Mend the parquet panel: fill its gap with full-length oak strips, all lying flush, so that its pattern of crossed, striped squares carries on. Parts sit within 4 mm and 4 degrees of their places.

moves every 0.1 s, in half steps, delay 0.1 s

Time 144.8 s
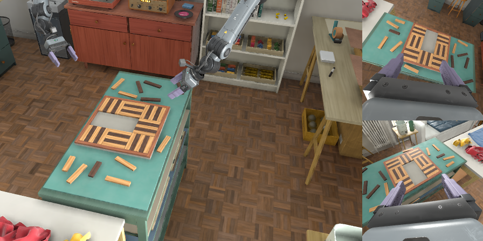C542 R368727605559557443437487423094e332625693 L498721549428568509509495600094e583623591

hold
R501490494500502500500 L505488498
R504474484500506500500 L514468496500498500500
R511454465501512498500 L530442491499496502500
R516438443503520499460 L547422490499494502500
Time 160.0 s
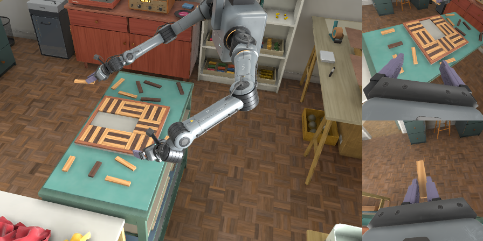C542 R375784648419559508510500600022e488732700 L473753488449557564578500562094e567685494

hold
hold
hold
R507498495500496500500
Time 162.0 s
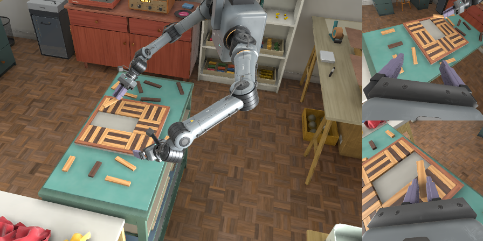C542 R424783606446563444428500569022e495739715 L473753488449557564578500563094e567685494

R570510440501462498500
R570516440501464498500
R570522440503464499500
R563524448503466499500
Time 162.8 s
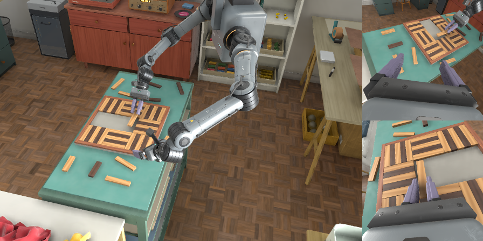C542 R450789583478565427404500528022e494740704 L473753488449557564578500563094e567685494

hold
hold
hold
hold
R494506490
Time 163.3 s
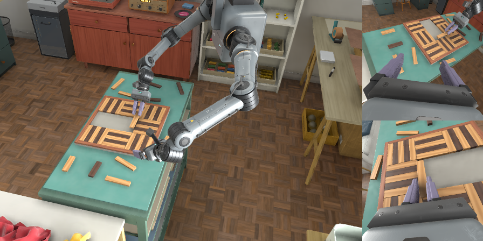C542 R452790582481565426403500525022e494740703 L473753488449557564578500563094e567685494

R488512480500498500500
R490512476
R495512481
R498512487499500502500
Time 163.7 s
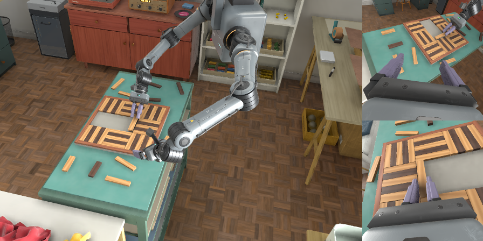C542 R450793578482565426403500524022e493739699 L473753488449557564578500563094e567685494

R499508493497500501500
R500508496
R501506498497500501500
R504504497
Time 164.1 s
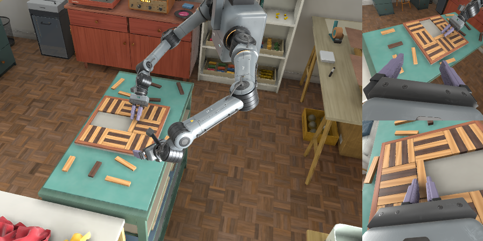C542 R450795576482564425403500524022e494740697 L473753489449557564578500563094e567685494

R508502498
hold
R503500499498500499500
hold
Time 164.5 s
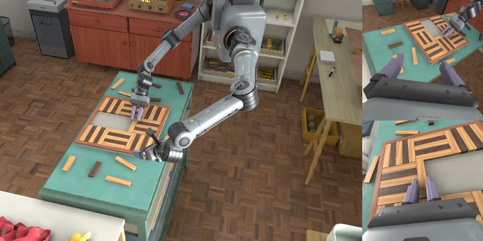C542 R451795576481563425403499524022e494740697 L473753488449557564578500563094e567685494

hold
R503502499500500500510
R503502499500500500507
hold
hold
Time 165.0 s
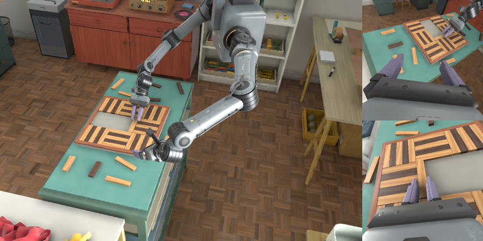C542 R451795576481563424403500524029e495741697 L473753488449557564578500563094e567685494

hold
hold
hold
hold
